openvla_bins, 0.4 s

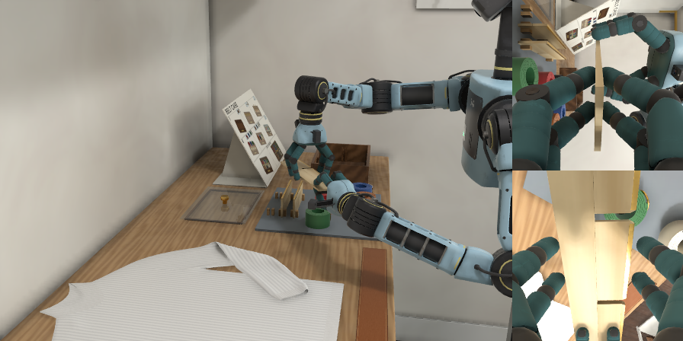R 139 4 1490, -1 96 30, 95 -8 30, 65, tips 19 -40 131, 19 41 131, -19 41 131, -19 -40 131. L 169 37 1402, -30 -29 91, 0 -95 -30, 0, tips 19 8 130, 19 -7 131, -19 -7 131, -19 7 131. Base. Camera 629, 0 -95 -30

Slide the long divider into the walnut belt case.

127 91 116 130 131 126 149 128 128 128 128 128 128 128 128 128 128 128 128 128 128 128 128 128 128 0 128 128 128 128 128 128 128 128 128 128 128 128 128 128 128
